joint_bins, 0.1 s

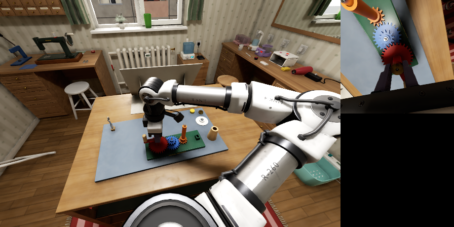R joints 62 110 -80 134 -68 83 162, 567 51 104, 0 0 -100, -100 -1 0, 25. Torso joints 587. Base. Head 0 44. Camera 252 0 542, 72 0 -70, 0 -100 0

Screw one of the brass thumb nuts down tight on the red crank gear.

128 128 128 128 128 128 128 82 128 128 128 128 128 128
